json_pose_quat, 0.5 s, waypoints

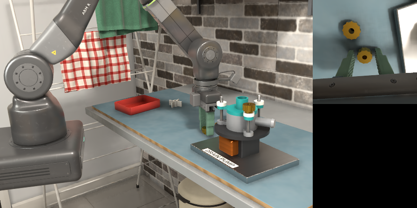R 535 -16 28, 0 1 -100, 10 -99 -1, 38. Camera 257 -953 408, 13 95 -29, 99 -16 -6
{"arm": {"position": [0.535, -0.016, 0.028], "rotation": [0.003, -0.999, -0.052, 0.000], "gripper": 0.038}}

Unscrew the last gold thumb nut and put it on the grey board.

{"arm": {"position": [0.538, -0.030, 0.096], "rotation": [0.002, -0.997, 0.082, -0.002]}}
